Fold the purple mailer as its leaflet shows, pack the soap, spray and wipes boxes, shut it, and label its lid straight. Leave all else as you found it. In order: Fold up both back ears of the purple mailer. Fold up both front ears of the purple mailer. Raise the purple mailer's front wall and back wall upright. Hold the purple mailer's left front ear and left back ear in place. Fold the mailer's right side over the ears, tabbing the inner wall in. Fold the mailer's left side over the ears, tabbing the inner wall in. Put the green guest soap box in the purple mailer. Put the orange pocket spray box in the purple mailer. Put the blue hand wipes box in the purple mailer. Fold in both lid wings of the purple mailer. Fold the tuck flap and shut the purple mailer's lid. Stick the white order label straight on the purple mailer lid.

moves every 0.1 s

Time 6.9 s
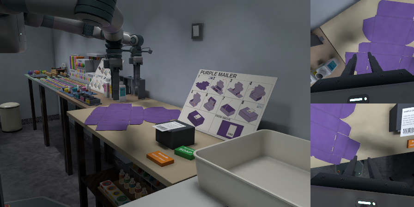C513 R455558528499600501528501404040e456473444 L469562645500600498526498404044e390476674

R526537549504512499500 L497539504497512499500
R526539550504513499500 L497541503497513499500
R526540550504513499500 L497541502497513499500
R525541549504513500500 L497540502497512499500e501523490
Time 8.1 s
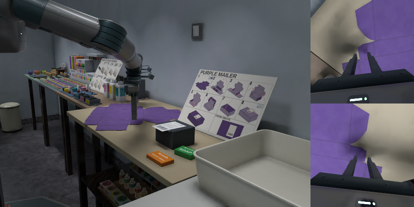C513 R472588559500600507505507400040e457493475 L468587647500600492504492400040e390490670

hold
hold
hold
R499498498 L498497498
hold
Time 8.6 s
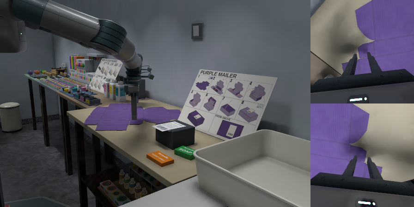C513 R472588559500600508505508400040e457493475 L468587647500600492504492400040e390490670

hold
R499498499
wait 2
R500510499 L499510499
R500520500 L499520499
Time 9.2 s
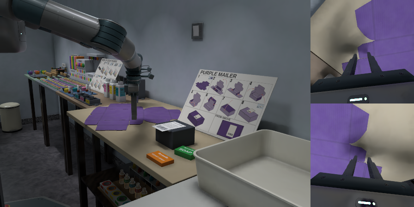C513 R472587559500600508505508400040e457493474 L468587647500600492504492400040e389490670

R500524500 L499524498
R500520501 L499520498
R499513502 L499512497
R499506503 L499506496
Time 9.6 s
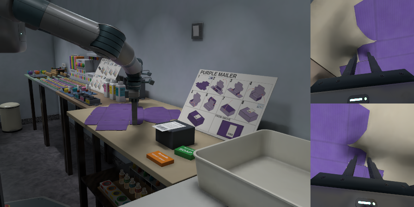C513 R472595559500600508505508400040e456497476 L468595647500600492504492400040e390494667

R498502505 L499501494
R498501506 L499500493
R498500507 L499499493
R499499505 L500498495
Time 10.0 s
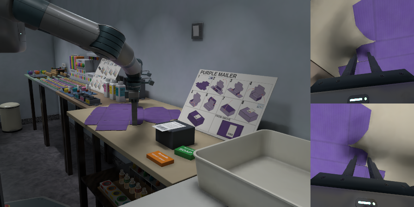C513 R472595561500600507505507400041e456497478 L468595645500600492504492400041e391495666

R499497504 L500496496
R499494503 L500494497
R499490503 L499490496
R498486503 L499486496
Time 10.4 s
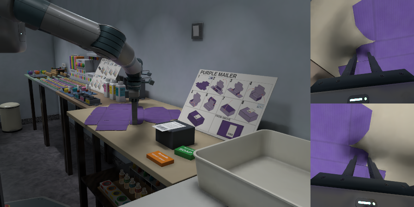C513 R472594561500600506505506400042e456497478 L468594645500600493504493400042e390494667

R498482505 L499482494
R498479507 L500479492
R499476510 L500477489e504488502
R499476512 L500477487
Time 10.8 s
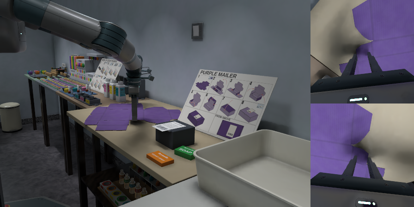C513 R472589562500600507505507400042e457494478 L468589644500600493504493400042e390491668

R498480512 L500481488
R498487508 L499487491
R499499498 L499499501
R499510488 L498510511
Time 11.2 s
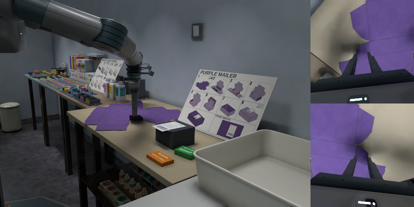C513 R472584564500600507505507400041e458492479 L468584642500600493504493400041e391488669

R499520483 L498520516
R499525483 L498524516
R500522489 L498521509
R500515496501500500500 L499515503
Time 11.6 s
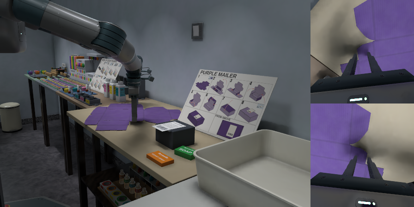C513 R472591560500600508505508400040e457495476 L468591646500600492504492400040e390492668

R499507503503500500500 L499507496498500499500
R499499508505500500500 L499500491496500499500
R499491510 L500491489
R498485510 L500484488
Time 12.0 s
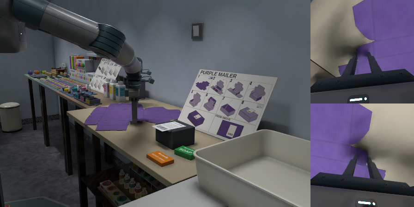C513 R472592561500599511505511401041e456496475 L468593645501599489504489401041e389494668

R498480512 L500479486
R498476516 L500476482499500500500
R498476522502500500500 L500477478498500500500e507490499
R497478527504500500500 L500479473496500500500e507491498
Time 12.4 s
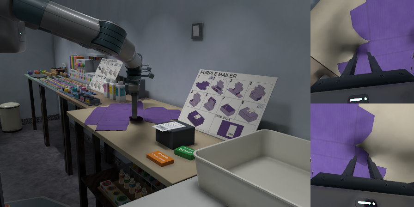C513 R472586565500599511505511401042e457493477 L468586641501599489505489401041e390490669

R497482532506500500500 L501483468494500500500
R498485533508500500500 L501485466492500500500
R498489532510500500500 L500489466490500500500
R497493531512500501500 L500493467489500500500
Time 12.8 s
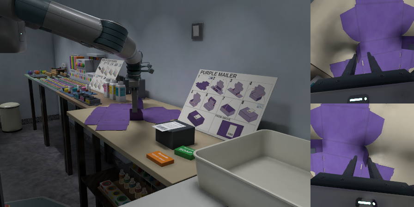C513 R472581575499598518505518402041e458493481 L469581631501598482505482402040e391489669

R497499530513500501500 L499499468488500499500
R498504530513500501500 L500503469487500499500
R498510528512500500500 L500509471488500499500
R498515526511500500500 L501514473489500499500
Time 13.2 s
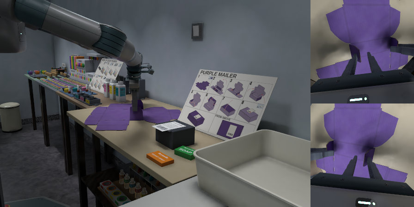C513 R471582584498595531504531405040e456497482 L469582622502595469504469405040e390493668

R498519522 L500519477
R498522517 L500522481496500500500
R499520511 L500521487
R499516506 L499516492
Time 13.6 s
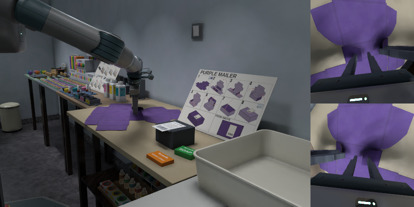C513 R471588591498593537504537407040e454502486 L470588615502593463504463407040e390499664

R499502500 L499502499e504500496
R499487493499500500500e505490497 L498487506501500500500
R496467483497500500500 L495468516504500500500
R492455472494500499500 L489455526506500500500
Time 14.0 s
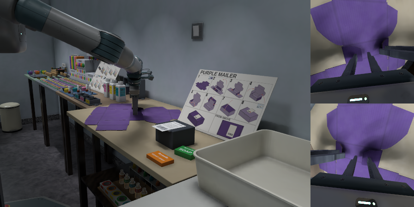C513 R471587590498593536504536407040e455500485 L469587617502593464504464407040e390497665

R480453462491500499500 L477452535510500500500
R468459454488500499500 L464459542512500500500
R454474453487500500500 L449474541512500501500e465474539
R443489456488500500500 L439489537511500501500e459480538
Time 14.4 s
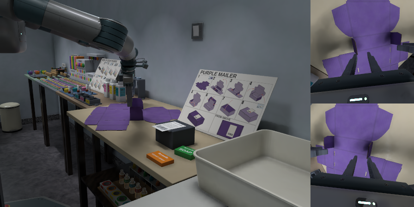C513 R465574579500596528505528404040e458491476 L462575627502596473504473404040e382487677

R436503462490500501500 L433502530509500501500
R432511467491500500500 L430511525508500501500
R431516470492500500500 L429515522507500501500
R430517471492500500500 L429517520507500501500
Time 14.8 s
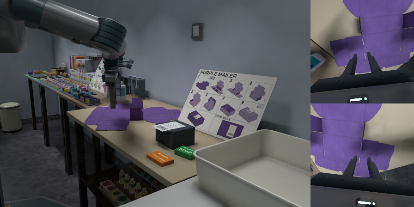C513 R443576566500599516504516401040e457492473 L439576638502599485505485401040e367484688

R432520472493500500500 L430519519506500501500
R437520475494500500500 L435520517506500501500e458500517
R455516481 L453516512
R474509489497499501500 L473509506
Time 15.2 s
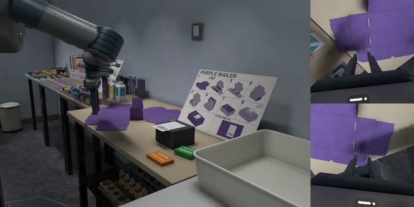C513 R423582558500600509504509401040e455500475 L419582644501600491505491401040e352484694

hold
hold
R499500499500500500500
hold
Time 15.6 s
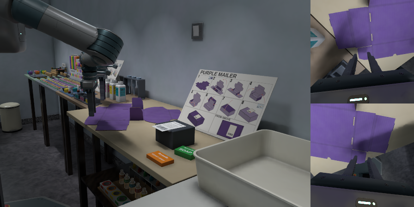C513 R421583557500600508505508400040e454501476 L416583644501600492505492400040e351484695

R499499499
hold
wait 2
R500500498
L500499498
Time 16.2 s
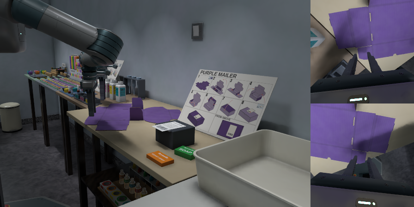C513 R421583557500600508505508400040e454501475 L416583644501600492505492400040e351484695

hold
hold
R499500499
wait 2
R495507498 L495507500
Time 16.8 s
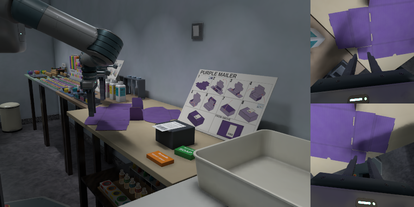C513 R421583557500600508505508400040e454501475 L416583644501600492505492400040e351484695

R492514496 L492514501
R491514496 L491514501501500500500
R495509497500500500500
hold
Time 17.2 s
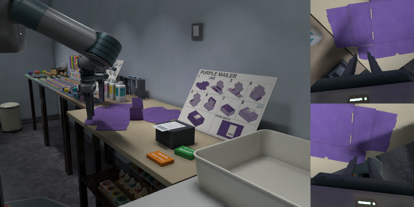C513 R419587556500600508505508400040e453504475 L414587644501600492505492400040e350486695

R499500499
hold
R499499499
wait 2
R499511500 L499510499
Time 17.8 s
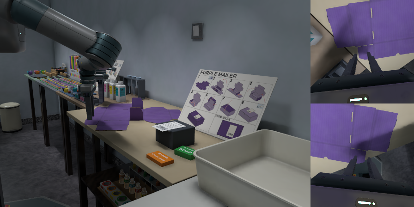C513 R418587556500600508505508400040e453504475 L414587644501600492505492400040e350486695

R500521501 L500521499
R499525501 L499525499
R500521501 L500521498
R499513501 L500513497
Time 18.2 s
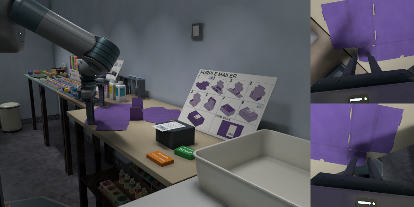C513 R418594557500600508505508400040e451507476 L414594645500600492505492400040e351489693

R499507502 L500507495
R499502504 L500502494
R499502506 L500501492
R499501507 L500500491
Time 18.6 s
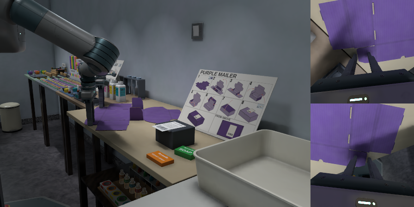C513 R418595557500600506505506400042e451508477 L414595643500600494505494400041e352490692

R499500507 L500499492
R499498505 L500497494
R499495503 L500494496
R499491503 L500490496
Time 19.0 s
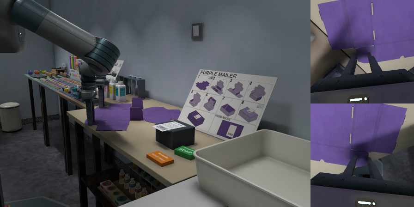C513 R418595559500600507505507400042e451508478 L414595643500600493505493400042e352491692

R499486503 L500486495
R499482504 L499482493
R499479506 L500479491
R499477509 L500477488e504490502
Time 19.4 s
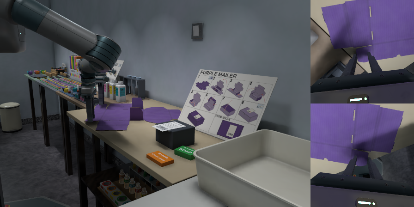C513 R418591559500600507505507400042e452506479 L414590642501600493505493400042e352489693

R499477512 L500477486e505489502
R499480511 L500481486
L500487490
R500499498 L499499500
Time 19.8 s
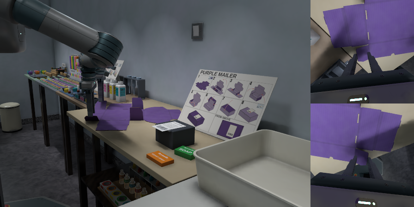C513 R418584562500600507505507400041e453503481 L415584639500600493505493400041e353486694

R500510488 L499510510
R501520483 L498520515
R500525483 L498525514
R500522488 L499521508
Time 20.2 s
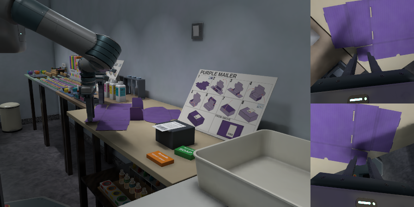C513 R418590558500600508505508400040e452505477 L414590644500600492505492400040e351487694

R499515496 L499515502
R500506503502500500500 L500506496498500499500
R499500507504500500500 L500500491496500500500
R499492510504500500500 L500492489496500500500
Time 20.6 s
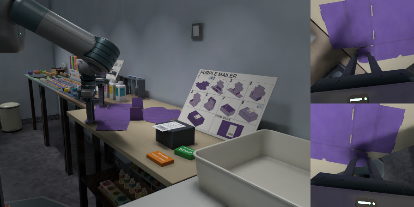C513 R418593559500599510505510401040e451508476 L414593643501599490505490401040e351489693

R499486510 L500485487
R499480512 L500479486
R499476516e507488515 L500477482
R498476522503500500500e507488518 L500477477498500500500
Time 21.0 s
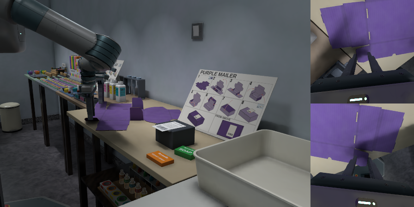C513 R418587561500599510505510401043e452505478 L415587640500599490505490401042e351487694

R498478527504500500500 L501479472496500499500
R498482531506500500500 L501482468494500499500
R498485532508500500500 L501485466492500499500
R498489532511500500500 L501489466490500500500e506500498
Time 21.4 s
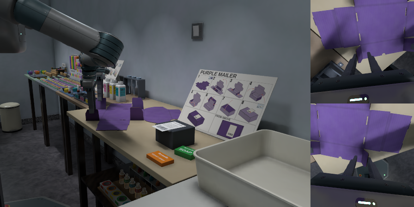C513 R418582570500599515505515401041e454503484 L415582632501599485505484401041e353487693

R498494530512500501500 L500493466488500500500
R498499530513500501500 L500499468487500500500
R498504530513500501500 L500504468487500499500
R498510528512500500500 L500510470488500499500
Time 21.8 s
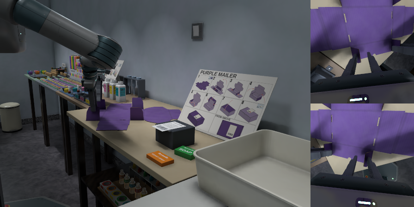C513 R417581580499596528504528404040e452506484 L415581622501596472505472404040e353488693

R498515525511500500500 L501515473490500499500
R499519521508500500500 L501519477493500499500
R499521516 L501521481
R499520511 L500520486498500500500
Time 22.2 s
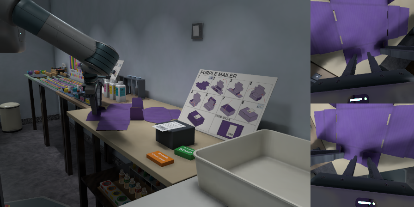C513 R417587588498593537504537407040e449511485 L416588613502593463504463407040e354494691

R499517506 L499516492
R499506501 L499505496500500500500
R499493497 L499493500
R499476493499500500500 L499476505501500500500
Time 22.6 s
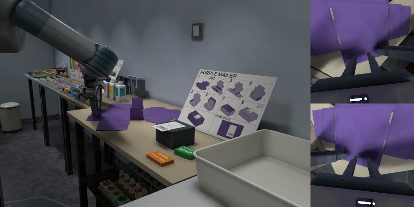C513 R417589589498593537504537407040e448513486 L416589613502593463504463407040e355496689

R500463488498500500500 L500462509502500500500
R503454485496500500500 L502454513504500500500e500472510
R506452483494500499500 L503452515506500500500
R506459485494500499500 L504459513507500500500
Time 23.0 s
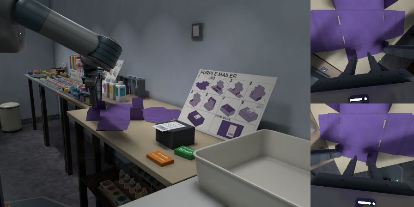C513 R418576585499594533504533406040e452506485 L417576617502594467504467406040e354488693

R505470488494500500500 L503469509506500501500
R502482493 L502482506
R501490496
hold
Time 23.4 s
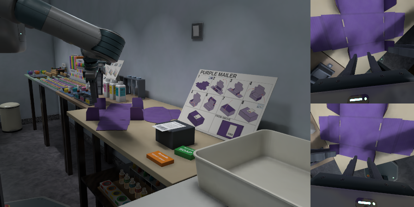C513 R419570582499596529504529404040e455500486 L417570619501596471505471404040e355484693

L500498499
hold
hold
hold
R503501506502500500484 L500499500501502499540
